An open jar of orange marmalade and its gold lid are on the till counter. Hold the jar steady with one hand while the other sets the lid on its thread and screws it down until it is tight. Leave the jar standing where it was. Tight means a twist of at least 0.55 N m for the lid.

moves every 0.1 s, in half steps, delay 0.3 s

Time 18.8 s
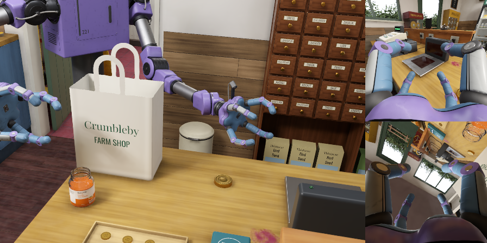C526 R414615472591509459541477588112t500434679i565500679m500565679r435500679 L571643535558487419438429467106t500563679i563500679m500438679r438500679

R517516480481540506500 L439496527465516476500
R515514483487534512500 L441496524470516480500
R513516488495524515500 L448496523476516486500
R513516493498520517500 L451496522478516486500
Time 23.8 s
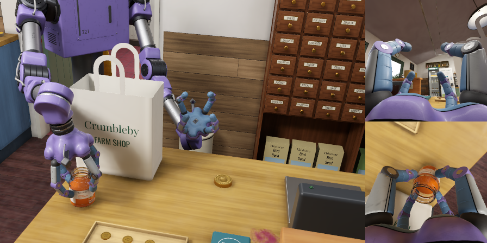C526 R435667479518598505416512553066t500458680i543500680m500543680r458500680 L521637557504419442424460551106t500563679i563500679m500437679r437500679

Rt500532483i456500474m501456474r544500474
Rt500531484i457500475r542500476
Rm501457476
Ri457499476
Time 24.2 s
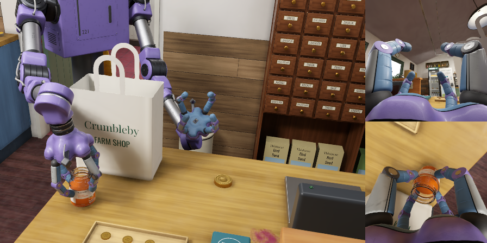C526 R435668479517598505416512553063t500459679i542500679m500542679r459500678 L521637557504419442424460551106t500563679i563500679m500437679r437500679

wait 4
R501490498
R501482498501500498500
R507464495503500495500
R516446490506500492500
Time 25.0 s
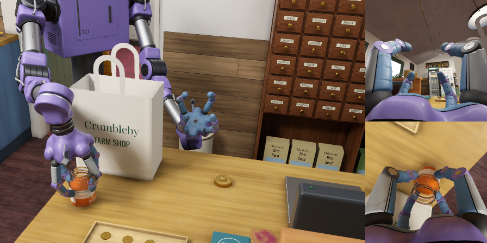C526 R435667479517598505416512553063t500460678i542500679m500542679r459500678 L521637557504419442424460551106t500563679i563500679m500437679r437500679

R527422487508498488500
R534410486507498486500
R542404488505498487500
R550406490503498490500
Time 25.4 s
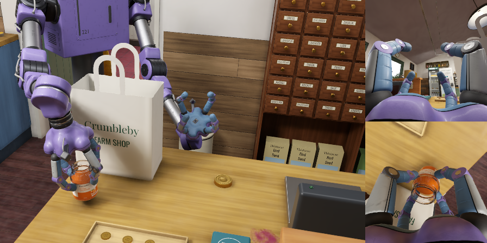C526 R440654477524596510416516553063t500460678i542500679m500542679r459500678 L521637557504419442424460551106t500563679i563500679m500437679r437500679

R557406493499496493500
R561408500496496495500
R563412503492498498500
R571416507490498497500
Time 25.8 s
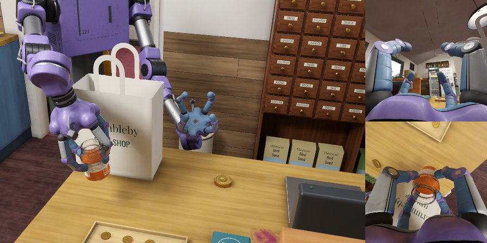C526 R449637476530594512417520551063t500460678i542500679m500542679r459500678 L521637557504419442424460551106t500563679i563500679m500437679r437500679

R574420513487496498500
R577424517487496500500
R580430523485496499500
R582434528485496499500
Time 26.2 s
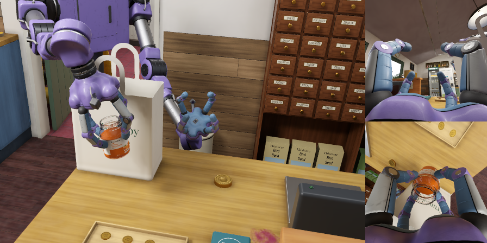C526 R464619477531595507416525548063t500460678i542500679m500542679r459500678 L521637557504418442424460551106t500563679i563500679m500437679r437500679

R585444536486496497500
R586448544487494498500
R584458552489492499500
R580464559491492500500
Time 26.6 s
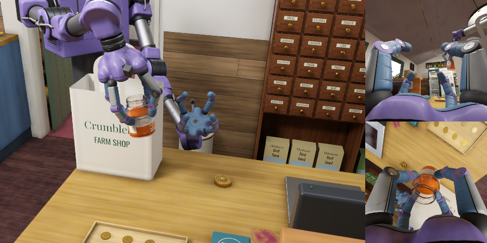C526 R482606483532595498414530542063t500460678i542500679m500542679r459500678 L521637557504418442424460551106t500563679i563500679m500437679r437500679

R575476569493490501500
R571484577496486503500
R565494585500484504500
R557498590502484505500i457500476m501456475r541500478
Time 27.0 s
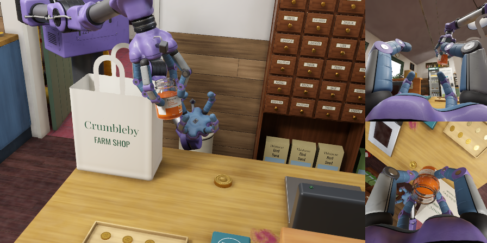C526 R501598497531595493411532533063t500460678i542500679m500542679r459500678 L521637557504418442424460551106t500563679i563500679m500437679r437500679

R548510594503480508500
R541514595503478511500
R532518600505476512500
R526522599507474513500
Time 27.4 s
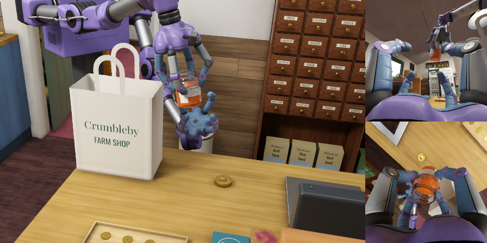C526 R513600517527596498406527521063t500460678i542500679m500542679r459500678 L521637557504418442424460551106t500563679i563500679m500437679r437500679

R522530599509472513500
R518534597509470513500
R515538590509470509500
R514540579510474507500
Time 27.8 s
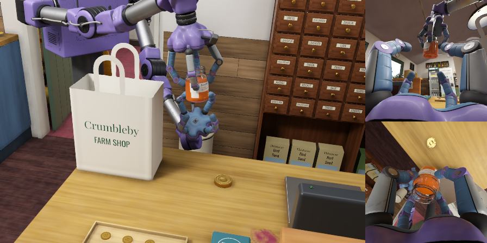C526 R518605536519598506402518506063t500460678i542500679m500542679r459500678 L521637557504418442424460551106t500563679i563500679m500437679r437500679

R509544558509480505500
R505546538506486501500
R503548520504492500500
R501546507
